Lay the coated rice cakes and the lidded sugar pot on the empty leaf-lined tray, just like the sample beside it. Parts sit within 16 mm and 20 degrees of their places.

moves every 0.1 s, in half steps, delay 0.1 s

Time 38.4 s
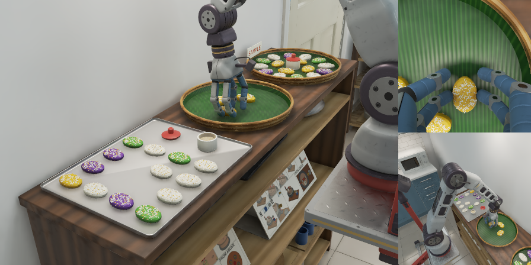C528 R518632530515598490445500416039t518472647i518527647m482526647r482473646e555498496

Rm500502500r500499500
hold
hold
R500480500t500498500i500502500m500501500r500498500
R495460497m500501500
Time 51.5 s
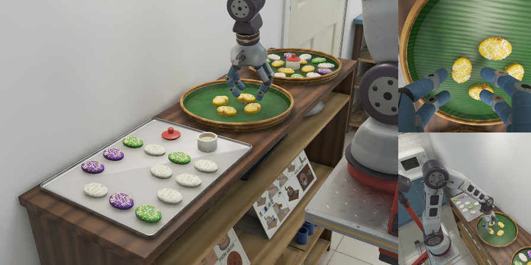C528 R529620534507598516408500539045t518469647i518530647m482530647r482470646e572488482

R444494447490462503500
R443498446491464502500
R444500447491464502500
R444500447488462501500
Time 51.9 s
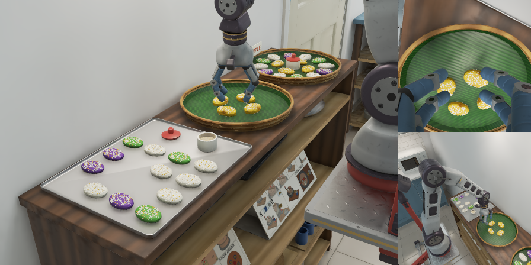C528 R518618523502599511401500514046t518469647i518530647m482530647r482470646e570487478

R444500447488462501500
R443500446490462500500
R443500446490464500500
R444500447490464497500
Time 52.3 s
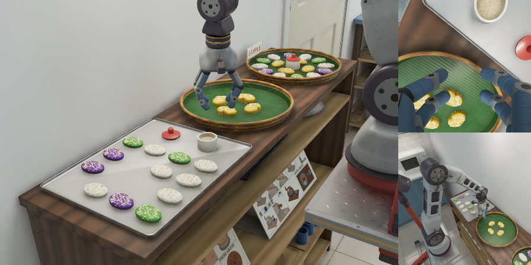C528 R506618511499600505401500487046t518469647i518530647m482530647r482470646e565488476

R444500447490462497500
R444500447490462497500
R444500447490464497500
R441502447489464496500
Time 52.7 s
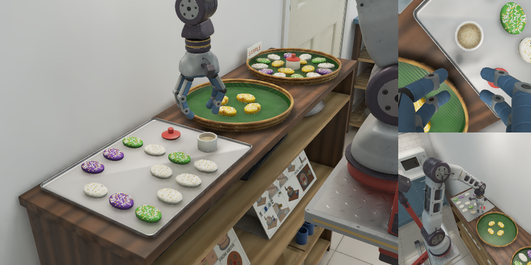C528 R495618500501600498408500461046t518469647i518531647m482530647r482470646e558491475

R443504446491462495500
R444506447491462495500
R444510447492464496500
R445516449494464495500
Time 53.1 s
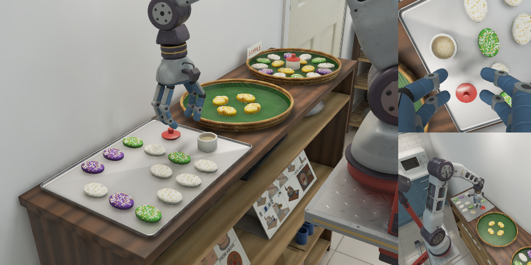C528 R484619489506600493421501438046t518469647i518531647m482530647r482470646e549495473

R453524456494466495500
R462530464495470494500
R476532478496476495500
R487530490498482497500
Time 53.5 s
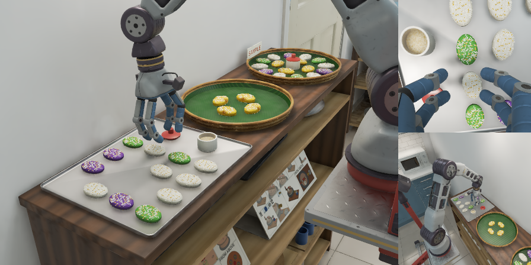C528 R474623479513599491438500422046t518469647i518531647m482530647r482470646e538501471

R496518498497490500500
hold
hold
hold
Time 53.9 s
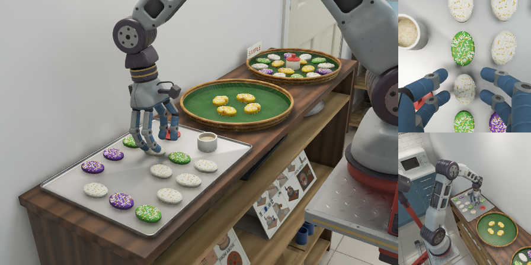C528 R473627478515598490445500416046t518469647i518531647m482530647r482470646e534504471

R501508502500496500500
R501518502500492500500
R501522502500492500500
R500520500
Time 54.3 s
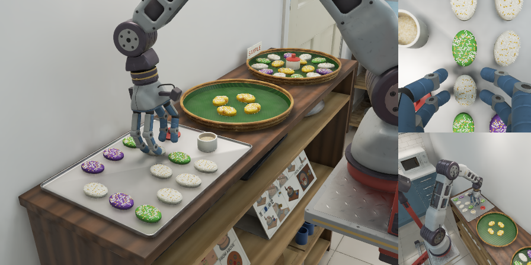C528 R473630478515598491448500415046t518469647i518531647m482530647r482470646e533504471

R500516500
R500512500
R500506500
hold
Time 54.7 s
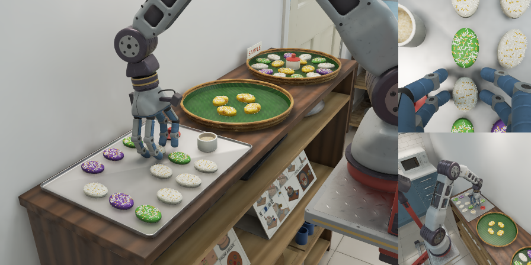C528 R473633478515598491449500414046t518469647i518531647m482530647r482470646e532506471

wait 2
Rt500504500i500497500m500497500r500503500
Rt500506500i500495500m500495500r500505500
Rt500506500i500495500
Rt500504500i500495500m500495500r500505500
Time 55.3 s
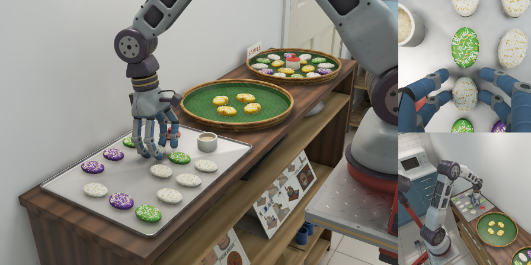C528 R473633478515598491449500414040t518473647i518528647m482528647r482472646e532506471

Ri500498500m500498500r500501500
Rt500502500i500498500m500498500r500502500
R500494500t500501500m500498500r500502500
R500484500
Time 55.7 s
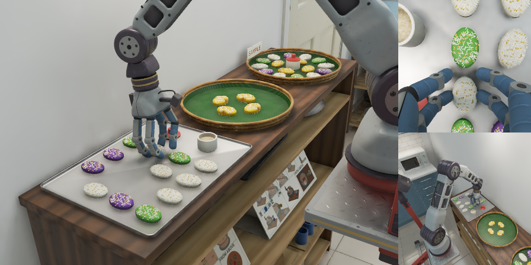C528 R473633478515598491449500414032t518477647i518524647m482525647r482475646e532506471

R500470500i500499500m500498500r500503500
R500460500m500497500
R502456499r500503500
R500460500m500497499
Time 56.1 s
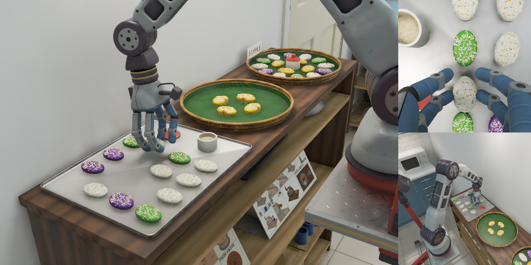C528 R473627478515598491449500414030t518477647i518523646m482524647r482476647e534504471

R500472500
hold
R500496500r500503499
hold
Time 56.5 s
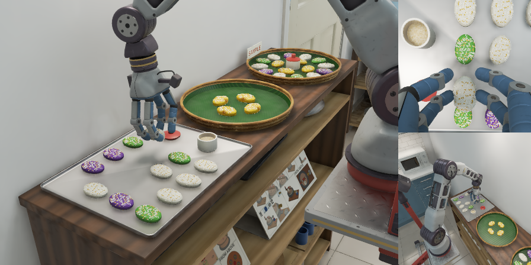C528 R473621478515598491449500414030t518477647i518523646m482523647r482476647e537501470

hold
R509494511500510500500
R518488524500520500500
R532484541500528500500
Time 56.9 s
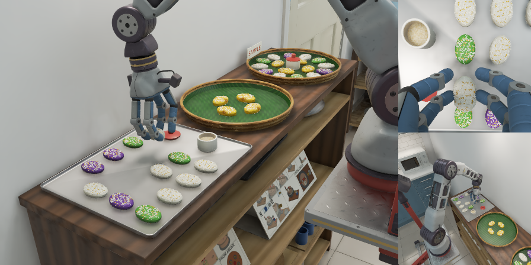C528 R473621479515598491447500415030t518477647i518523646m482523647r482477647e538501470

R542490556500534500500
R551492569500538500500
R555496574499540498500
R558496574500538500500
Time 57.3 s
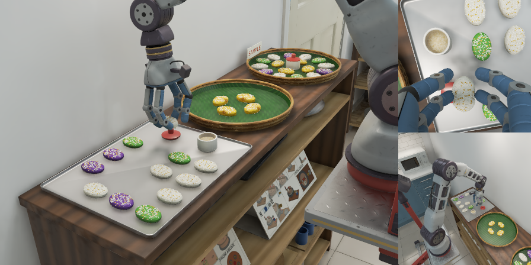C528 R481619489512598487429500430030t518477647i518523646m482523647r482477647e544498475

R558500577500538500500
R559500576502538499500
R556502575502538499500
R558500574500538500500
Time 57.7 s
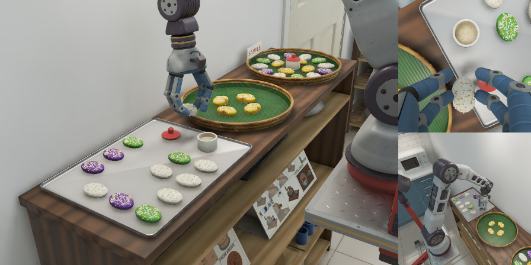C528 R492618505508598484412500452030t518477647i518523646m482523647r482477647e552495482

R556498575500538500500r500502499
R557500577502538499500
R558500577502538499500m500497499
R559500576500538500500
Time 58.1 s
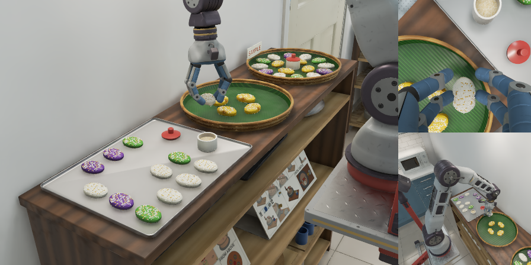C528 R503618521504598483403500477030t518477647i518523646m482523647r482477646e558494488

R558500574500538500500
R556500575502538499500m500498500
R556500575502538499500
R558500574500538500500
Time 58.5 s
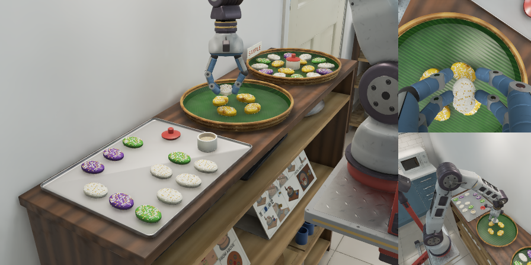C528 R515618536499598482400500504030t518477647i518523646m482523646r482477646e564494495

R558502574500538500500
R558508574502538499500r500502500
R555512574502538499500
R550520565500536500500
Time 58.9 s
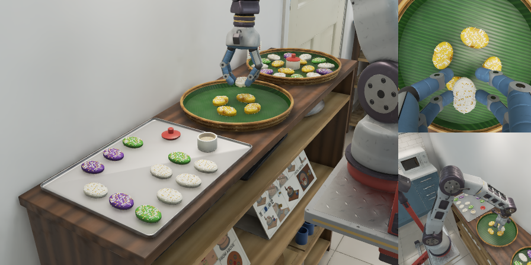C528 R526619552494598483405500531030t518477647i518523646m482523647r482477646e570496502

R542528554500532500500
R527532535502524499500
R512530519502518499500
R505518506
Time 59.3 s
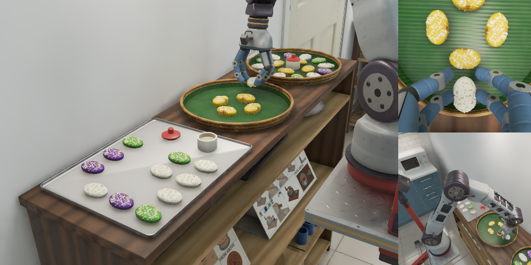C528 R534624563491598484414500551030t518477647i518523646m482523647r482477647e572499510

R501508502m500498499
hold
hold
hold
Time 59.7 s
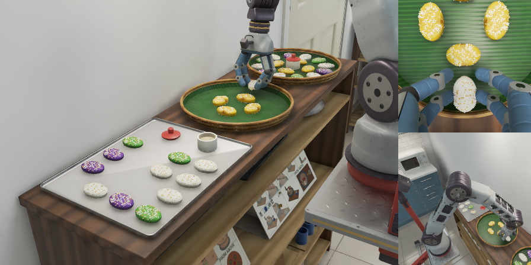C528 R535627564490598485416500555030t518477647i518523646m482523646r482477647e572500511

R500500500
R500502500
R500508500
R500516500
R500520500
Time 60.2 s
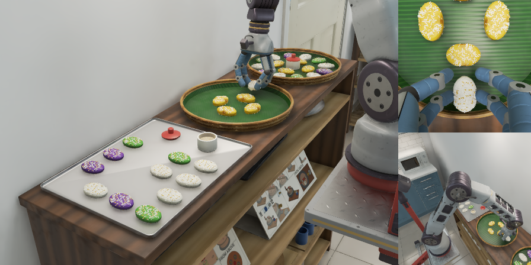C528 R535627564490598485416500555030t518477647i518523646m482523646r482477647e572500512

R500520500
R500516500
R500512500
R500506500m500499500
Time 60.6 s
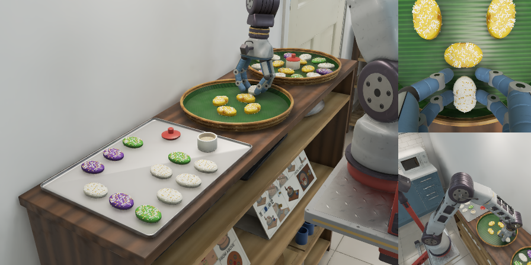C528 R535631564490598485416500555030t518477647i518523646m482523646r482477647e571502514

hold
Rr500502499
hold
Rm500498500
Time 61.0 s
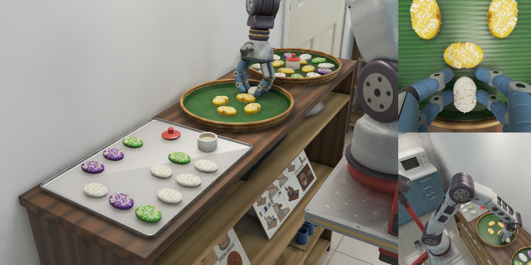C528 R535632564490598485416500555030t518477647i518523646m482523647r482477647e571502514

Rt500498500i500502500m500500499r500500499
Rt500495500i500505500m500504500r500496500
Rt500494500i500506500m500505500r500494500
Ri500504500m500505500
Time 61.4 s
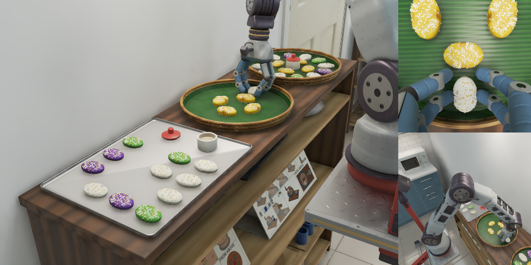C528 R535632564490598485416500555034t518475647i518525647m482525646r482476646e571502514

Rm500503500
Rm500501500
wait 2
R500480500t500499500i500502500m500502500r500498501
R496460495
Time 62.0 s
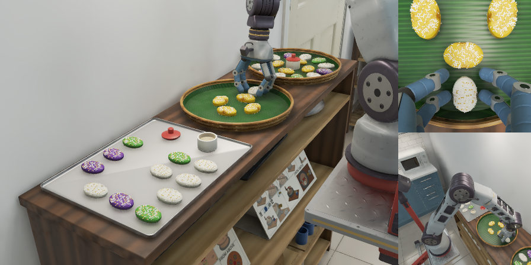C528 R535632564490598485416500555042t518471647i518529647m482529647r482471646e571502514

R481444479500492500500r500499500
R459444461500480500500
R438456440500470500500
R425472427500464500500
